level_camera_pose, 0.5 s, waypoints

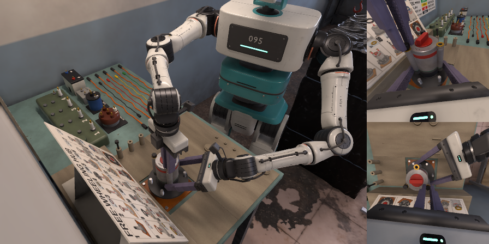R -40 616 457, 0 100 0, 60 0 -80, 14. L -28 712 494, -83 50 24, 27 0 96, 95. Base. Camera 1602, 1 68 73, 100 -1 0
R490654364500600500560500420014 L493678373417550524527500596095 B500500500

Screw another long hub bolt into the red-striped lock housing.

R490654365500600500459500409007 L493678373417550524527500596086
